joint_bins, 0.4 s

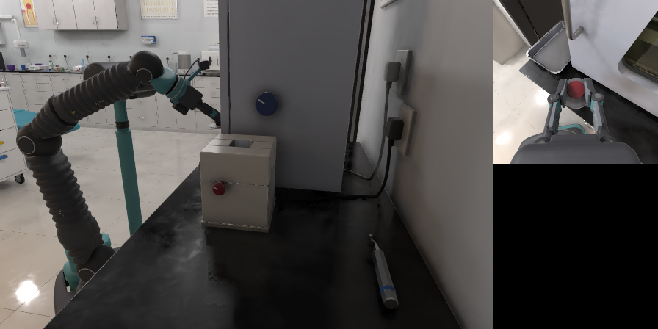R joints -48 -20 85 28 69 -32, 239 354 1057, 11 79 -60, 99 -15 -1, 29. Torso joints 135. Camera 1008 -81 1242, -77 53 -35, 57 82 1

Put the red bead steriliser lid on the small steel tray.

81 138 135 113 98 150 1 128
